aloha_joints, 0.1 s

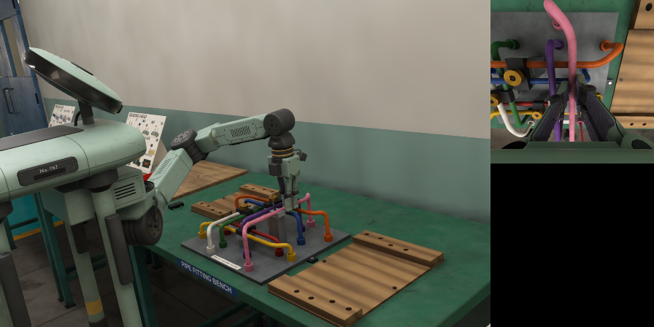R joints -34 108 72 107 67 101 -78, 628 -174 128, 0 0 -100, 0 -100 0, 11. Torso joints 603. Base. Camera -290 -1213 652, 58 77 -27, 77 -62 -13
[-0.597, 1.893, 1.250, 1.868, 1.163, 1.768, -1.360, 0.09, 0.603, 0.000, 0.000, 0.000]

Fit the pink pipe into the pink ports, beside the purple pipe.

[-0.596, 1.893, 1.250, 1.868, 1.163, 1.767, -1.360, 0.18, 0.604, 0.000, 0.000, 0.000]
